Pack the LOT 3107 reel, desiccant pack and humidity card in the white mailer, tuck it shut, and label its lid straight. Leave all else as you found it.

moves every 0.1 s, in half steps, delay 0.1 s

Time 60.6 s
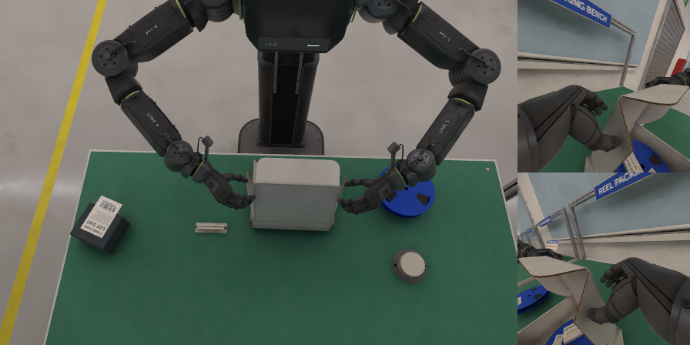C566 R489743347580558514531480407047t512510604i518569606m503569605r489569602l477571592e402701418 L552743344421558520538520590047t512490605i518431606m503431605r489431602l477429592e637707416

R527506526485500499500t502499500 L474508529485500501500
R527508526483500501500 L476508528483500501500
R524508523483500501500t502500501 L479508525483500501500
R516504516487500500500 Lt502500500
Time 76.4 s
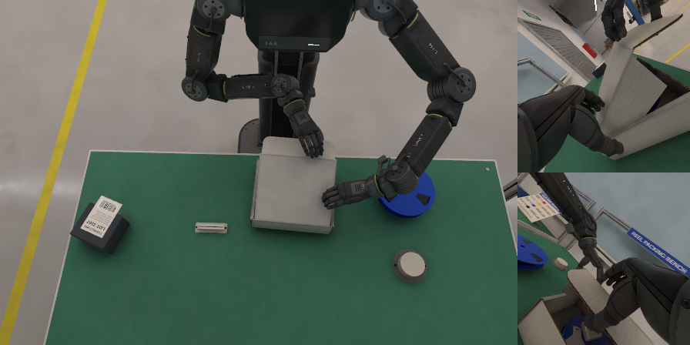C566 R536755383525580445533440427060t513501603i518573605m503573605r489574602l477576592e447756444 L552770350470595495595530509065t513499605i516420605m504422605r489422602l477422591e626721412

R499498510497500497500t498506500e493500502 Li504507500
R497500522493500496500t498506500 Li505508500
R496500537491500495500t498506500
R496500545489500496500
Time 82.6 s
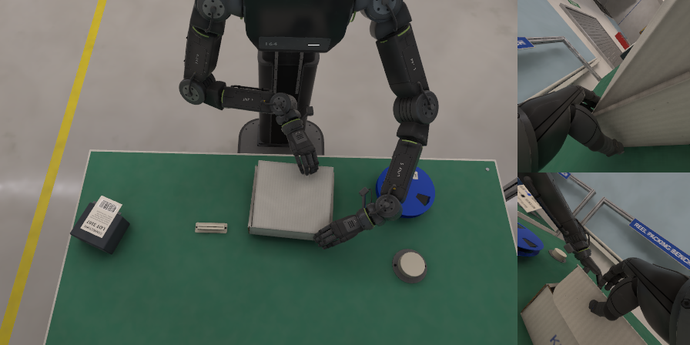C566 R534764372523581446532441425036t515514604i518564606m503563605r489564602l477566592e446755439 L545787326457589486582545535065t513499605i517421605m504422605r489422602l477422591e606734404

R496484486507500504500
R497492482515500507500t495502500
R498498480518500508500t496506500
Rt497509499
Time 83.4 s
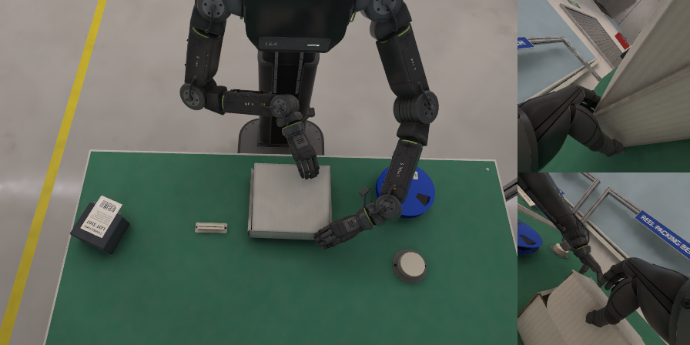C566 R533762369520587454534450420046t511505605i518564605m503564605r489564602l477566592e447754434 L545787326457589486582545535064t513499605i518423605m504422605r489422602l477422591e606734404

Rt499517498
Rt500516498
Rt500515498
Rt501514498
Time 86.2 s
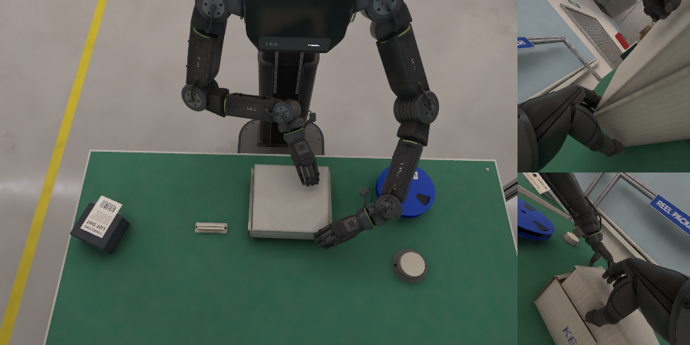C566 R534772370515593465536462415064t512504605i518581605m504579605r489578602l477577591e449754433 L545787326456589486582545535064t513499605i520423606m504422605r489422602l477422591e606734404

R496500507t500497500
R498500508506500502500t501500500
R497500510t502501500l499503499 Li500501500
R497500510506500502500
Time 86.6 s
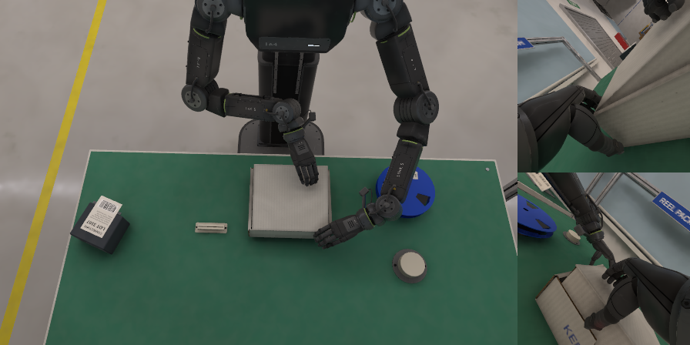C566 R533772371513594468536465414067t511499605i518578605m503579605r489579602l478577591e449754433 L545787327457589487582545534063t513499605i520424606m504422605r489422602l477422591e606734404

R497500510 Li499500500
R498502508504500501500
R498510508504500501500 Li499500500
R498522508 Li499500500
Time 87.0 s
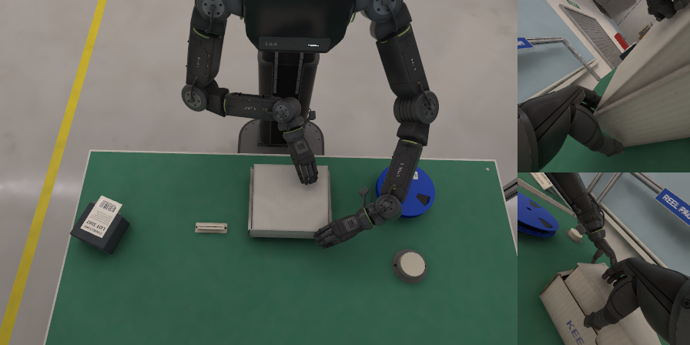C566 R533772373513595471536468413066t512500605i518578605m503579605r489579602l477580590e449754433 L545787327457589487582545534064t513499605i519424606m504422605r489422602l477422591e606734404

R498530508 Li498499500
R498536508i500500501
R498532506
R498528506
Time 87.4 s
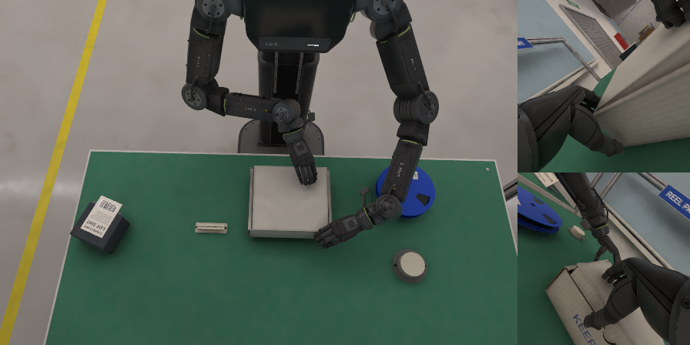C566 R533777374512595471537469412067t512500605i518579605m503580605r489579602l477580590e448755435 L545787327457589487582545534064t513499605i517423606m504422605r489422602l477422591e606734404

R499524504i500499500
R499518504m501498500
R499512502i500499500m501497500
R499504502 Li501500500
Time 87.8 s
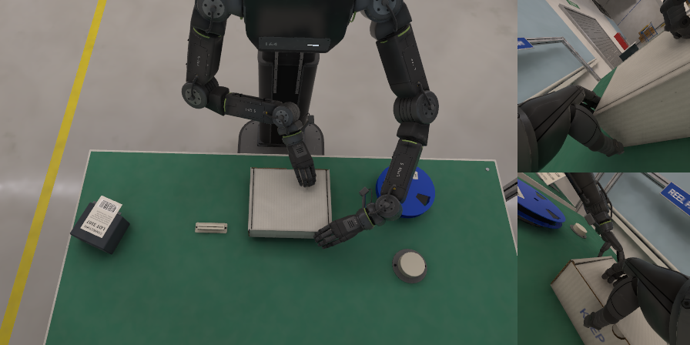C566 R533781374512595471537469412067t512500605i518579605m503580605r489579602l477580590e448755436 L545787327457589487582545534064t513499605i517423606m504422605r489422602l477422591e606734404

R499490504
R501476504m501496501e499498489
R500464506m500497501e499496485
R500462506m499500500
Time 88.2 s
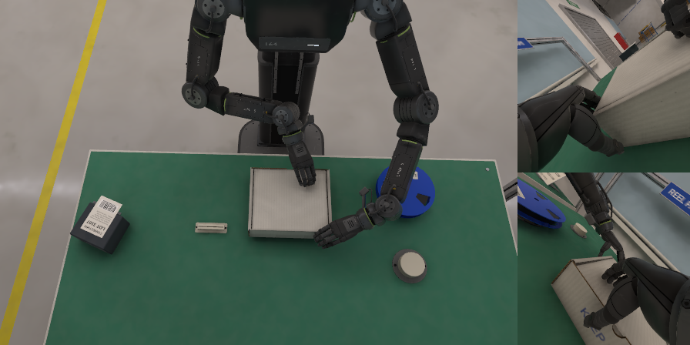C566 R533779374512595471537469412065t512500605i518579606m504577605r489579602l477580590e448755435 L545787327457589487582545534064t513499605i518423606m504422605r489422602l477422591e606734404

R498472506m499501500
hold
R499494502m500501500
hold
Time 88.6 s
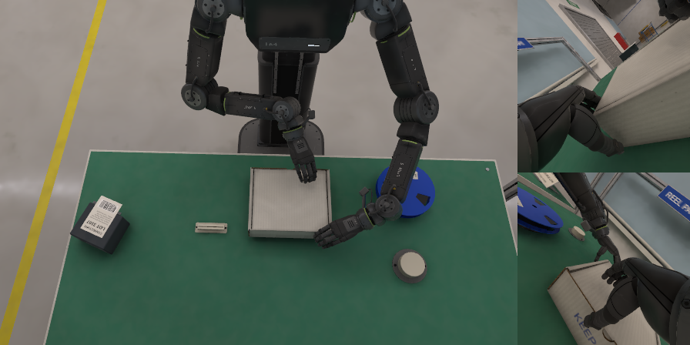C566 R533775375512595472537469412065t512500605i518578606m503578605r489579602l477580590e448755434 L545787327457589487582545534064t513499605i518423606m504422605r489422602l477422591e606734404

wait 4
R497498503
hold
hold
hold
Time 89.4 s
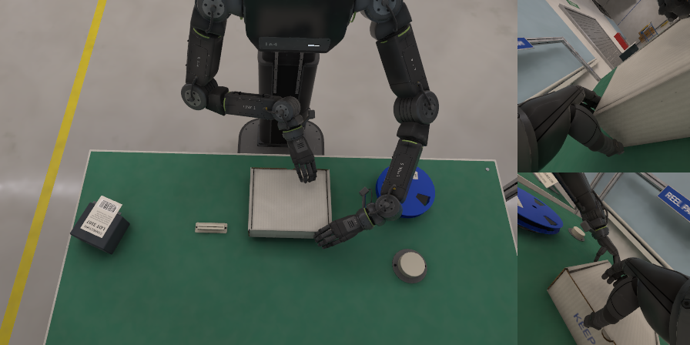C566 R532775375512595472537469412066t512500605i518578606m503578605r489579602l477580590e448755434 L545787327457589487582545534064t513499605i518423606m504422605r489422602l477422591e606734404

hold
Rt500499500i500502500m500501500r500499500
Rt500496500i501505500m501503500r500486498l500495502
Rt500492500i502507500m501507500r501467487l502475501
Rt500491499i502506500m502509500r502459467l506455486
Ri501505499m501508500r502471457l505460464
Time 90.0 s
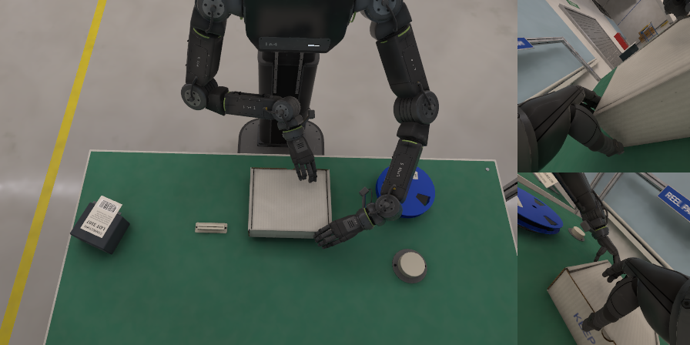C566 R532775375512595472537469412078t512494604i519585605m504583606r490554595l478563593e448755434 L545787327457589487582545534064t513499605i518423606m504422605r489422602l477422591e606734404

Rl503479462
Rl501497476
Rl500501492
R497498503t500506501i500498501m500498500r500500499l500501496 L499498502
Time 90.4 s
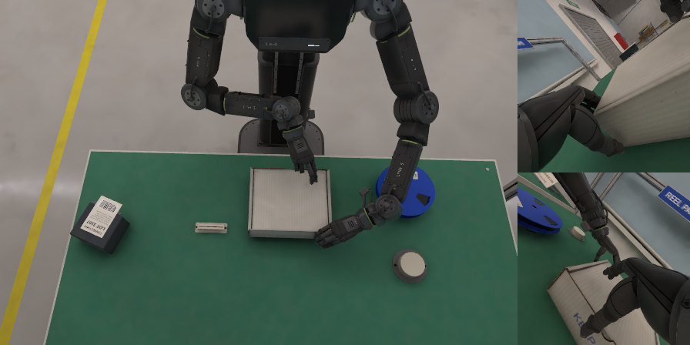C566 R532775375512595472537469412081t512490603i520589604m505589606r491534556l482532553e448755434 L545787327457589487582545534064t513499605i518423606m504422605r489422602l477422591e606734404

R480496510496502501500t500511501i500492501m500492500 L508486502500492500500
R458494518492506499500t500515501i500488501m500489500 L516472503500484500500
R424492526487512500500t500512500i500489500m500489500 L515450505500484500500
R398492530483516501500t500511500i500490500m500489500 L510432509500488500500t500499500i500501500m500502500r500502500l500502501
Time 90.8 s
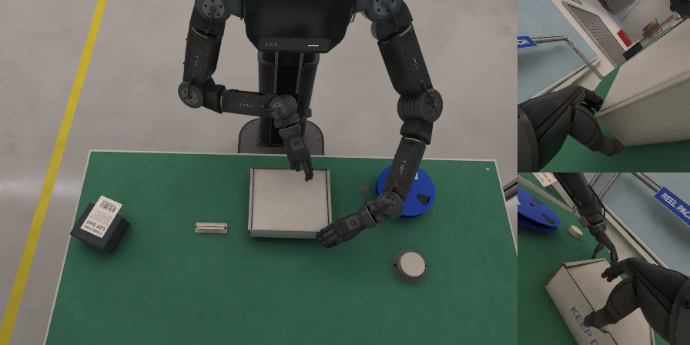C566 R528774376512594469535467412064t512503605i520578606m505580606r491534556l482533550e446754436 L547785327458589484580545539064t513499605i518423606m504422605r489422602l477422591e609733406

R376496527481518500500t500513500i500490500m500488500e401468565 L499420515497498503500t500496500i500504500m500505500r500504500l500505501e542476512
R367500522479520501500t500514500i500489500m500488500e395456565 L491420522496504507500r500504500
R363502512479520501500t500506500i500490500m500488500e397446559 L481426534493514515500t500496500i500504500m500505500r500504500l500504500
R363504508480520502500t500503500i500495500m500494500e406438558 L475434544489518520500t500496500i500504500m500504500r500505500
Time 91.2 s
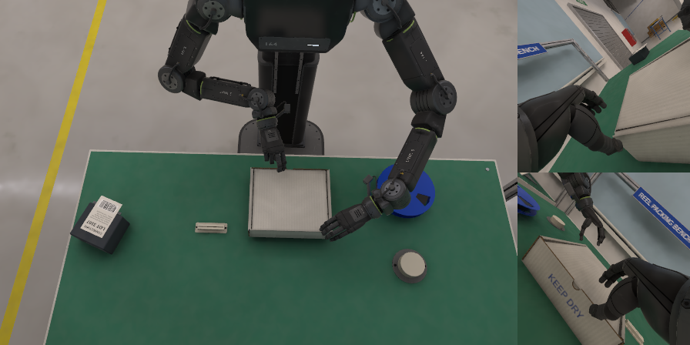C566 R504773380507590456524456414033t512518605i520564606m505564606r491534556l482533550e425747450 L547770330455587482579548538056t513496605i518427606m504427605r489426602l477428592e618728409

R363506502481520500500t500503500i500494500m500494500e412432551 L470442553488524525500t500496500i500504500
R363506500481520500500t500503499i500497499m500498499r500500499e420428545 L469448557488524525500t500496500m500502500
R363508495480520502500t501513497i500492498m500493498r500500498l501500498e429426538 L470454553488524525500t500494500i500503500m500502500
R363508493480520502500t500501500i500498500m500499500r500500499l501500500e438426530 L474462546489520522500t499500500i500501500m500501500
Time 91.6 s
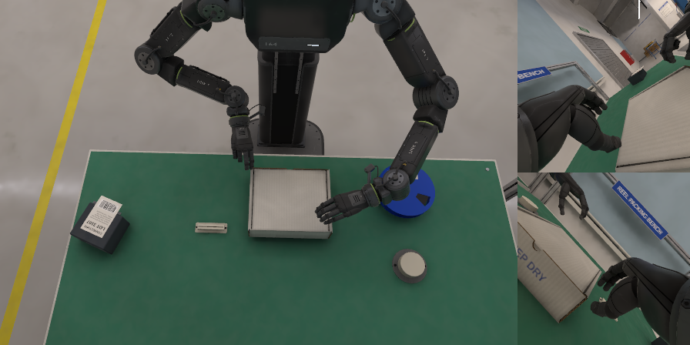C566 R484774380502585447515448416025t512521604i520559605m505559605r491534556l482533550e414738456 L542761338443580483576560526049t513492605i518430606m504430605r489430602l477429592e620730413

R365508490483520501500t501508498i500495499m500495499r500500499l500500499e444428522 L484476530493514515500t499500500
R365506488483520501500t500495501i500502501m501501501r500500501l500500501e453432514 L491488516t500501500
R366506484483520501500e460436508
R365506483483518501500m500502501
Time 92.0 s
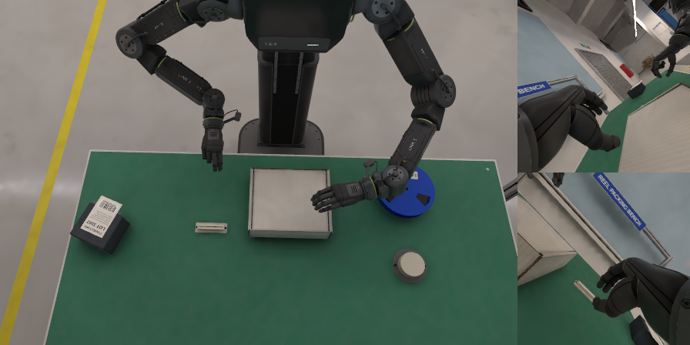C566 R460775378496579439506440421018t513525603i520556605m505556605r491534555l482533550e403725461 L539757343435575484573567517047t512491605i518431606m504431605r489430602l477429592e620732415

R365506481483518501500
R365504481483518501500
R366504479483520501500
R364504477483520501500
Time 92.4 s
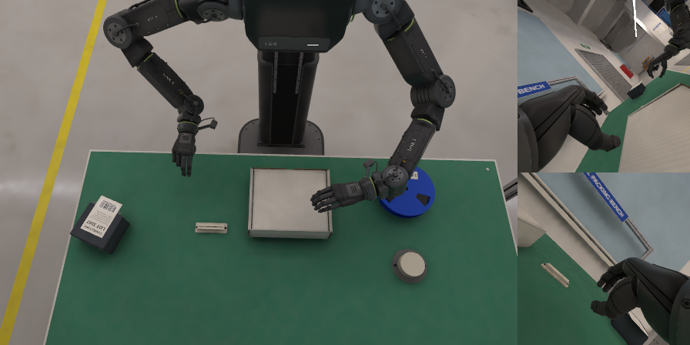C566 R437776374490573432498432427023t513521604i520558605m505557605r491534556l482533550e398715461 L539757343435574485572567517047t513490605i518431606m504431605r489430602l477429592e619732415

R365502475483520501500
R366502473484520499500
R366502473484520499500
R368504472484520499500
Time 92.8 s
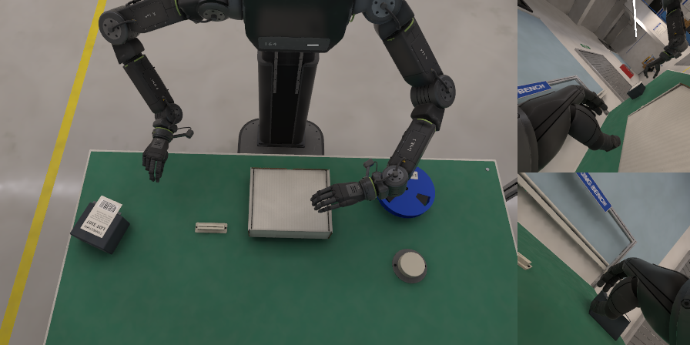C566 R411777369482566427489425435023t513521604i520558605m505557605r491534556l482533550e396711461 L539757343435575485572567517047t513490605i518431606m504431605r489430602l477429592e619732415

R371502469484520499500
R379504465484520497500
R400506465487518496500
R428508470489516494500
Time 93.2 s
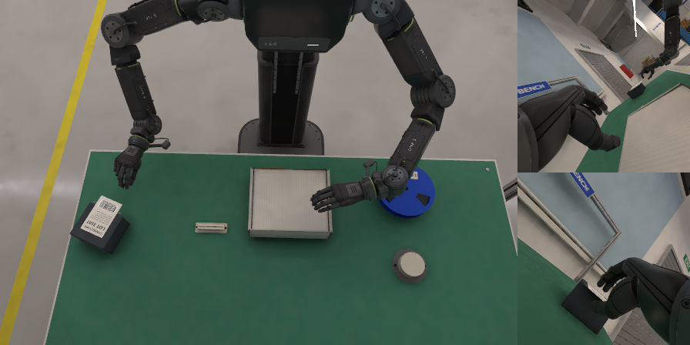C566 R390778362475559423482419444023t513521604i520558605m505557605r491534556l482533550e398716459 L538757343435575485573567517047t513490605i518431606m504431605r489430602l477429592e620732415

R460506481493512496500
hold
hold
hold
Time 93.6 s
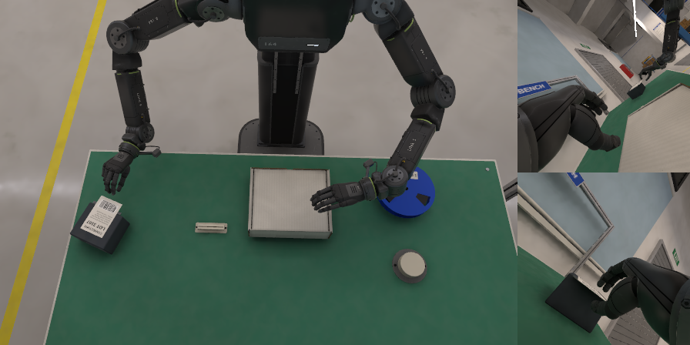C566 R385779360473558423477418447023t513521604i520558605m505557605r491534556l482533550e399719457 L538757343435575485573567517047t513490605i518431606m504431605r489430602l477429592e620732415

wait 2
L503500503
R502498501
hold
L504498501
